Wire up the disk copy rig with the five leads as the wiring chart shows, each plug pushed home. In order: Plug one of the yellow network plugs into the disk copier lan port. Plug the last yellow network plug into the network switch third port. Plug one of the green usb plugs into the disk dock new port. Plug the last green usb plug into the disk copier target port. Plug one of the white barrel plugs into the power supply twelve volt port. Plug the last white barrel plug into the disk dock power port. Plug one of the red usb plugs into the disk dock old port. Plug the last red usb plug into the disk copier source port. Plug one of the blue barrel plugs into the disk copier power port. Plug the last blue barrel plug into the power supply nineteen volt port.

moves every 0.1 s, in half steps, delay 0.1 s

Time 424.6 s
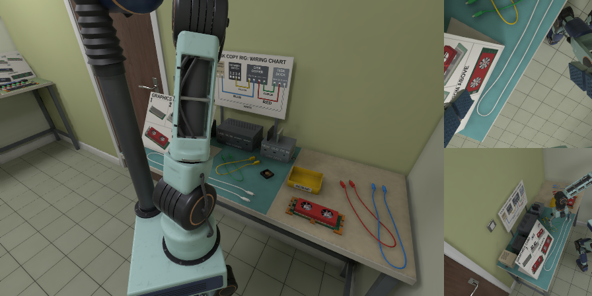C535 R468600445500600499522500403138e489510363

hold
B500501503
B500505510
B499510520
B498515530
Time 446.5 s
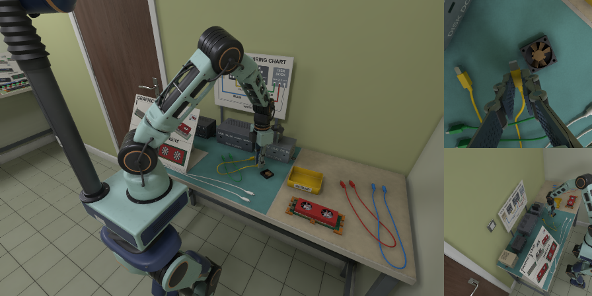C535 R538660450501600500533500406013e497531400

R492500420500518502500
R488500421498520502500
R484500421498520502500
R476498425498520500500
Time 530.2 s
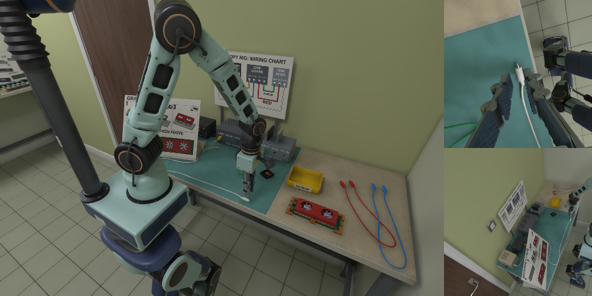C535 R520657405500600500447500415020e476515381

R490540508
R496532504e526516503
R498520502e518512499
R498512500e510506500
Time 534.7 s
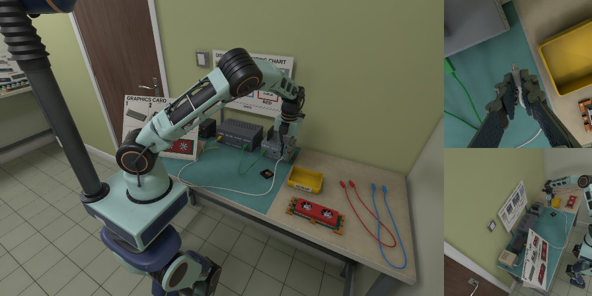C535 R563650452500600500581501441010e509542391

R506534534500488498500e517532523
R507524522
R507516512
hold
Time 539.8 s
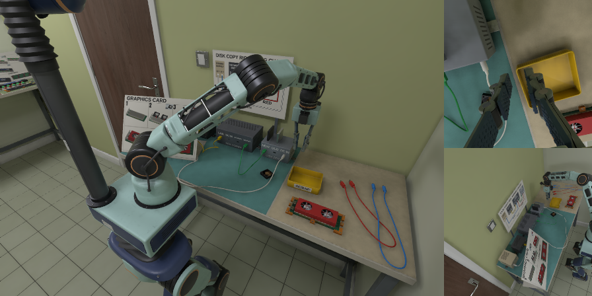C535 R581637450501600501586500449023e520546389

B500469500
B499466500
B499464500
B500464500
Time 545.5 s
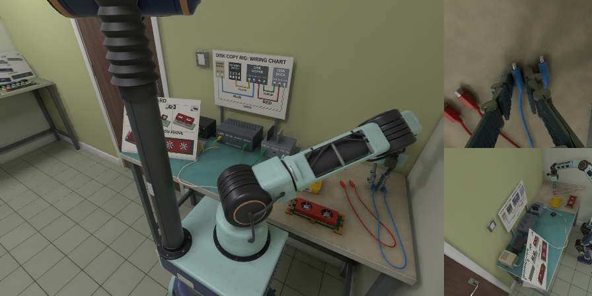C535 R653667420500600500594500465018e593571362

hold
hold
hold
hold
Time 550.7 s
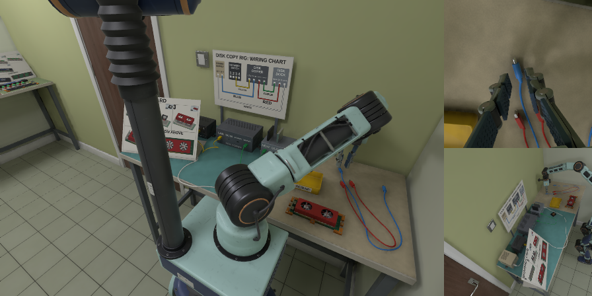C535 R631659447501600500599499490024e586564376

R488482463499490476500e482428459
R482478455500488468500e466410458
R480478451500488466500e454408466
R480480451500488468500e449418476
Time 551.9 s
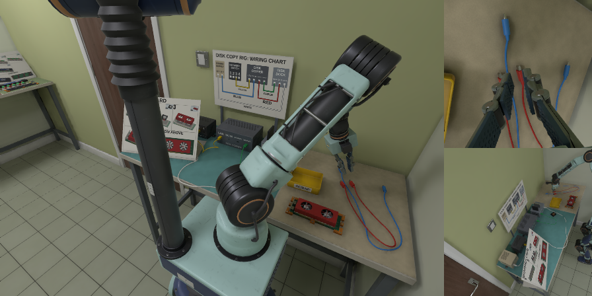C535 R624652429542591502591458505017e569533364

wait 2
R498500500
hold
R500500502500500498500
hold
R500500500
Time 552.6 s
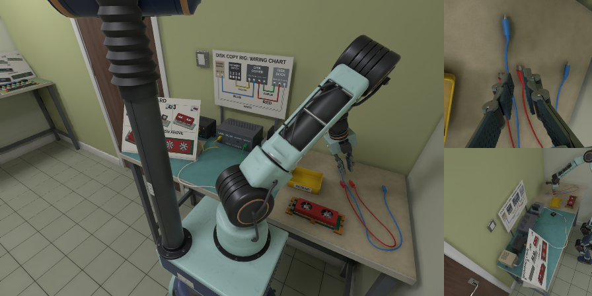C535 R624652429542591502591458505017e569533364

R502504498
R504510494
R509520488
R515532481
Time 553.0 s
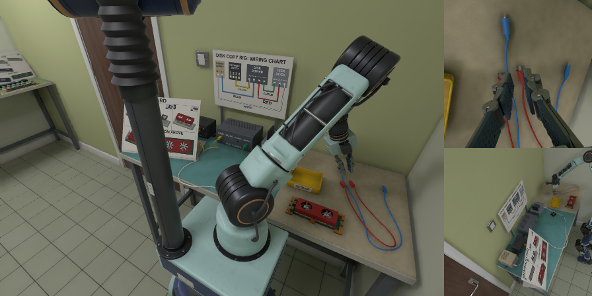C535 R624653429542591502590458505017e569533364

R519538479500498500500
R517540481
R513536483
R506530490
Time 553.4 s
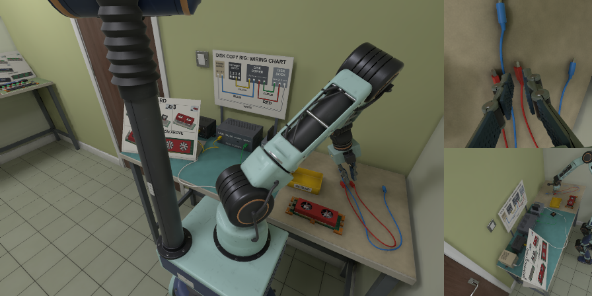C535 R628661424542591503590458506017e572536365

R504520496
R500512500
R502510500
R506508500
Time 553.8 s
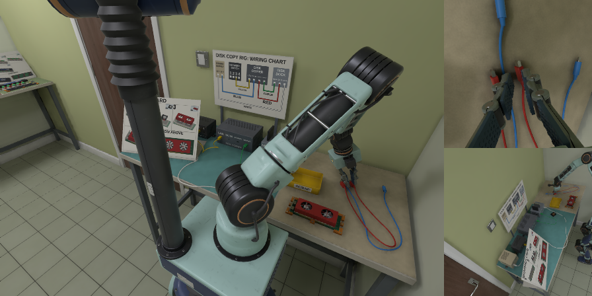C535 R629665423543590503590457506017e574538366

R510508500
R510510500
R510512500
R508514500
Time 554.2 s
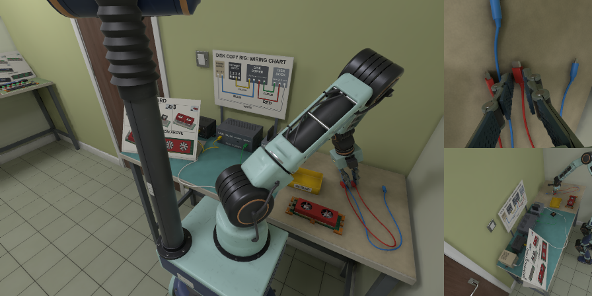C535 R631665423543590503590457506018e574539366

R506514498500500508500
R504512498497500520500
R506512498497500528500
R508512498499500530500
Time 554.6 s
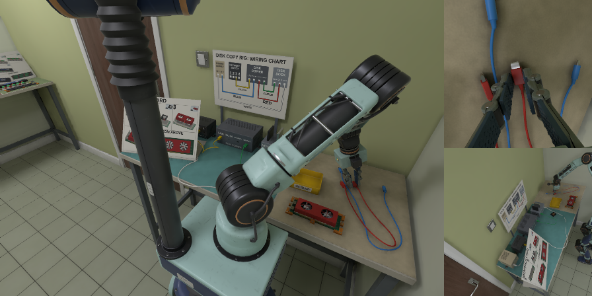C535 R633666424535594502594465506017e578542364

R512510499499500530497
R512512499499500530500
R512512499499500528500
R514512499499500526500
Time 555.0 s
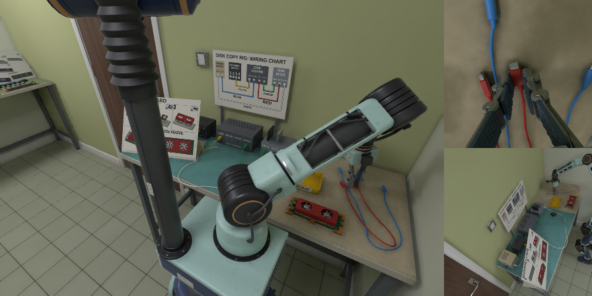C535 R634667424512599501599488507016e586552358

R512510499499500520492
R508510498500502508492
R506508498500502500492
hold
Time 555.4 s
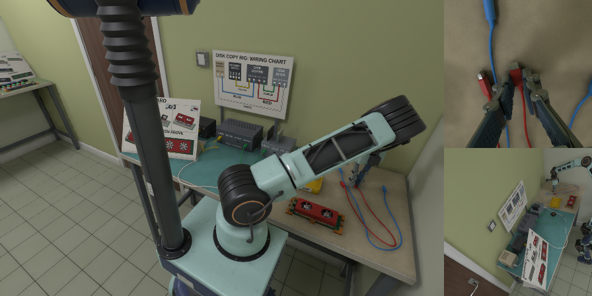C535 R635667424499600500600501507015e590561358

R506508498500500498500
hold
hold
R504492500500500500500e502500494
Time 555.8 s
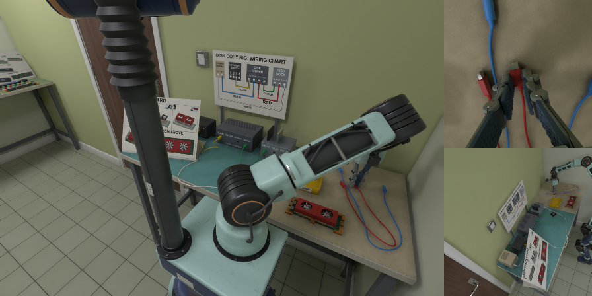C535 R635667424500600500600500507015e590561358

R500476500
R496452502500502500500
R496432500
R496418502500502502500
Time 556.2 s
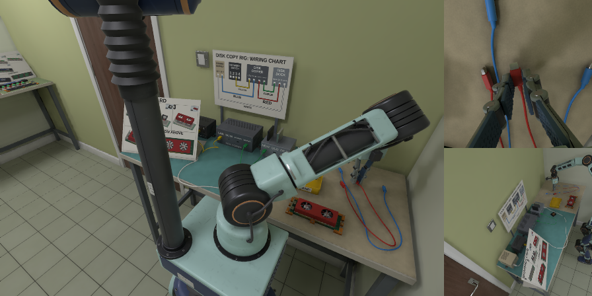C535 R635660424500600500600500506015e589558356

R492410506500504502500
R477412513500508500500e476458497
R461424520500510500500
R443446529500512500500
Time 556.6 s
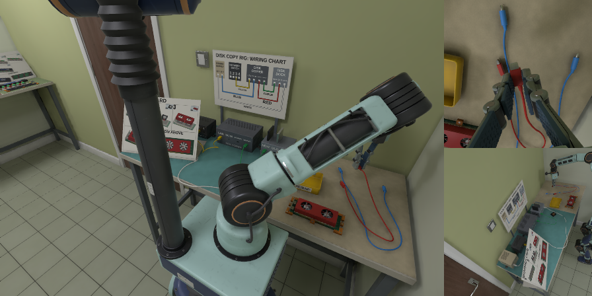C535 R631641426500600501600500501015e585549355

R426464539500514502500
R408482548500518502500
R399494551500520502500e469470525
R395500555500520500500e469476529
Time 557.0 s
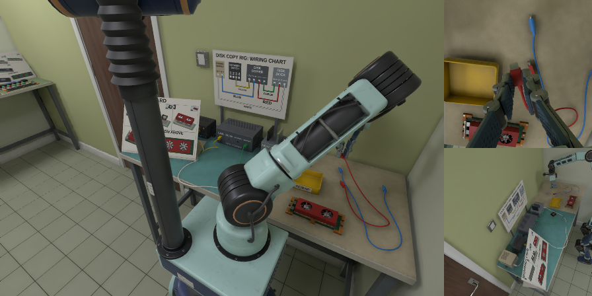C535 R614635435500600501599500489015e577540358

R393500555500520500500e466478532
R391500555500522502500e464478536
R391500555500522502500e464482540
R391500555502520502500e464486542
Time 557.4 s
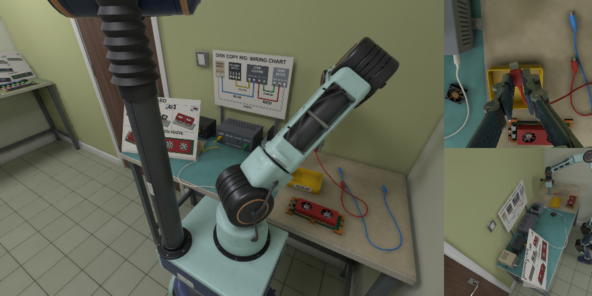C535 R591634446500600500596500473015e570534366

R393500555502520500500e464488542
R397502553502520500500e466494544
R406506550500518500500e468498545
R416514542500516502500
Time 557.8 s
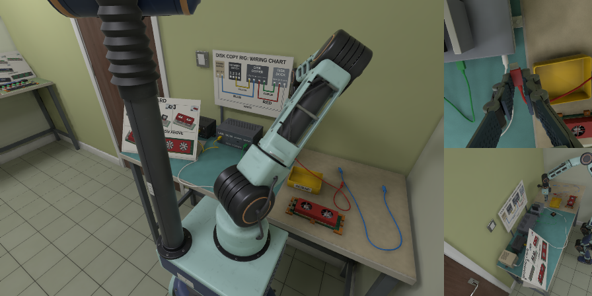C535 R568635458501600500591499459015e562532375

R430524535500514502500
R451538526502512502500
R467550518502508500500
R484558507
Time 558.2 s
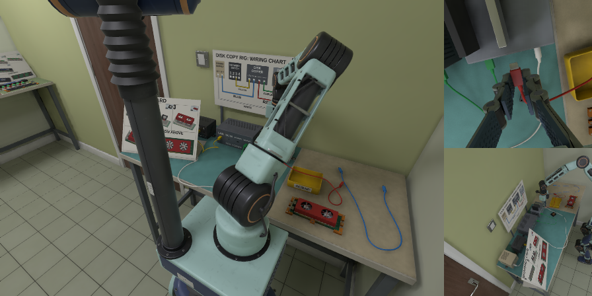C535 R555641465500600500587500450015e557534384

R494560502500502500500
R500552500
R500542502e512520511
R500530500
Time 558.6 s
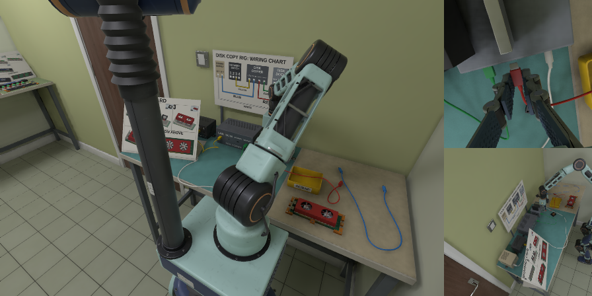C535 R554653466500600500586500449015e558538389

R500518500502502500500
R500510500
R502504498500500500500
hold
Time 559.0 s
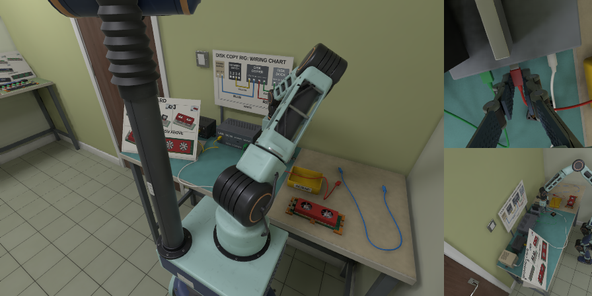C535 R554657466500600501586500448015e559541391

R500498500
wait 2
R502500500
R506500502
R510500504
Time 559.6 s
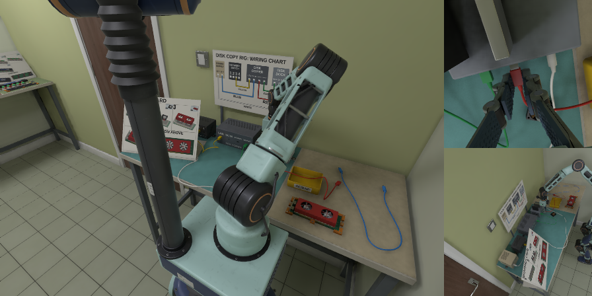C535 R554657466500600500586500449015e559541391

R512500507
R510500508
R508500510
R507500512
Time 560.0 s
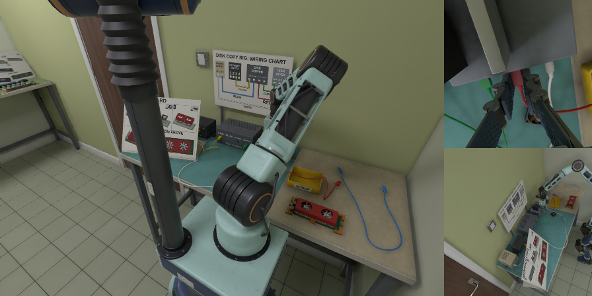C535 R556657467500600500586500449015e560542391

R507500512
hold
hold
R507500514
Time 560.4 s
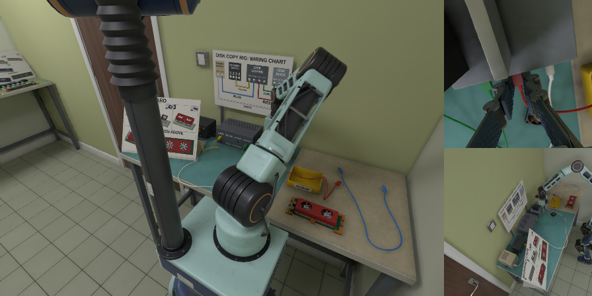C535 R556657467500600499586500449015e560543392

R511500519
R513500521
R511500521
hold
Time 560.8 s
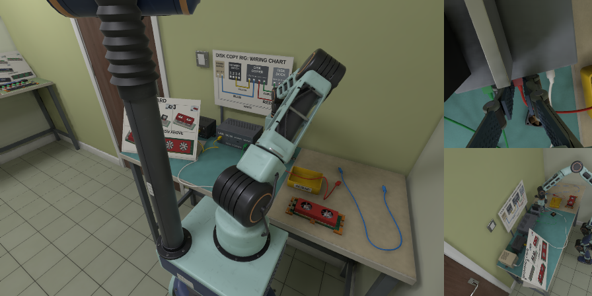C535 R557657469499600499586500449015e560544393

R507500514
R504500506
R498500498
R498500496
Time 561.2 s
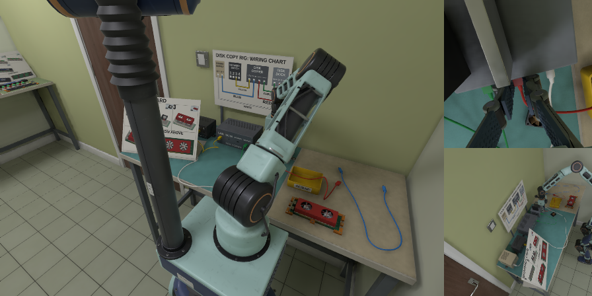C535 R557657469500600500586500449015e560544393

hold
hold
hold
R500500500500500500513
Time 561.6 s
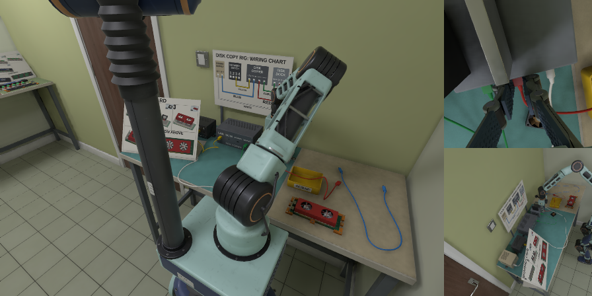C535 R557657468500600501586500449015e560543392

R502500502
R502500504
R500496502
R498480498
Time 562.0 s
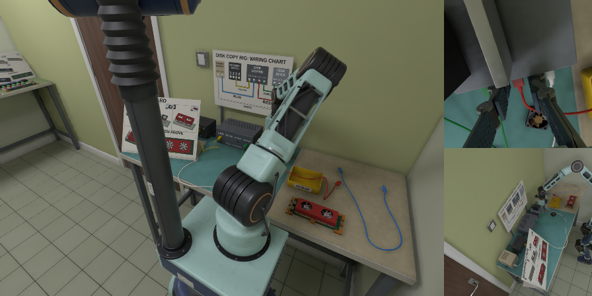C535 R557657469500600501586500449028e560543392

R496464494
R496462494
R498466494e499486484
R506462490500502500500e501484480
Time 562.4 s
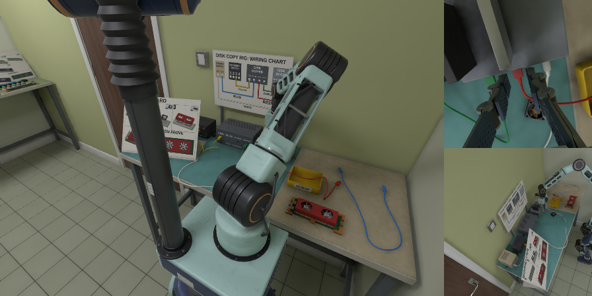C535 R556650468500600501586500449028e559539390

R515454483500504500496
R531452473500506500500
R550456464498508500500
R574468455498510502500
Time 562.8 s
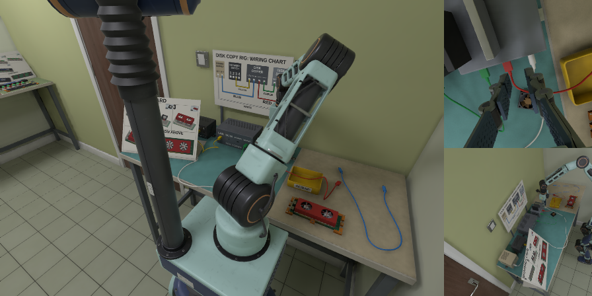C535 R561641463501600501584500446024e558534384

R591480448500512502500e526492453
R603492443500512500500e532498453
R607498441498512500500e530502459
R613502441498514500500e530508461
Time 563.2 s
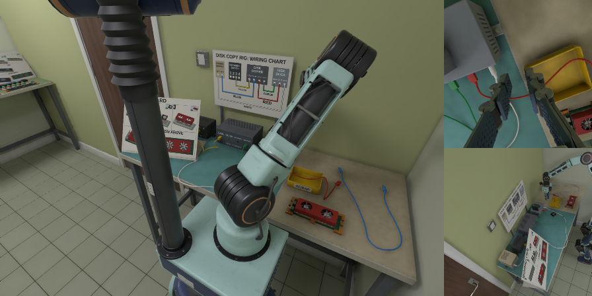C535 R581637452500600501579501439024e563532374

R609502443500514500500e530512465
R609502441500514500500e532514467
R605504441498514498500e531518471
R595512448498512498500
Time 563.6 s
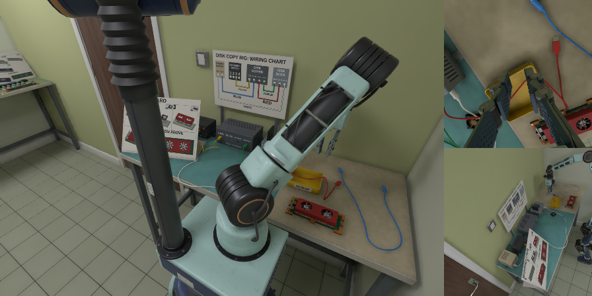C535 R605637439499600501572501431024e570534366

R578520460500510500500
R560532469500508500500
R539540478
R521542489500502498500
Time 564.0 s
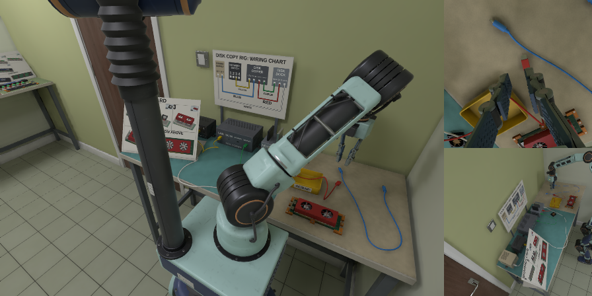C535 R620642431499600500567501426024e576540362

R510540496500502498500
R502532500
R500522500
hold
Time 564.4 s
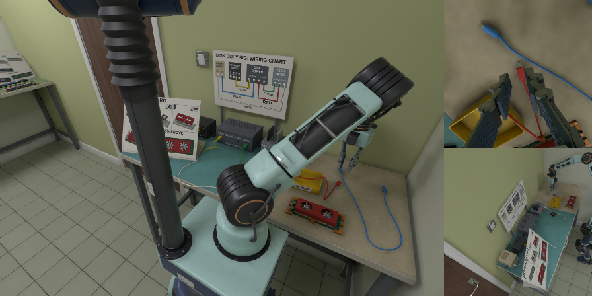C535 R622650430499600500567501425024e579543363

R500502500
hold
hold
R496508498500500498500
R492518494502500496500
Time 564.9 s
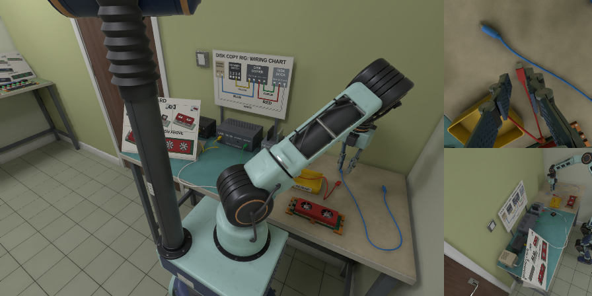C535 R622651430500600500567500425024e579544363

R488530489504500494500
R489540487506500492500
R487546487508498492500e503496486
R487546487506498492500e505500488
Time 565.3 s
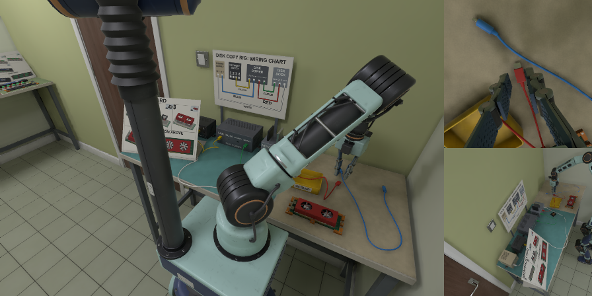C535 R620658428505600504567500426024e578542361

R490540490e504502496
R494530496502500498500e504506502
R498520500e502506502
R500512500
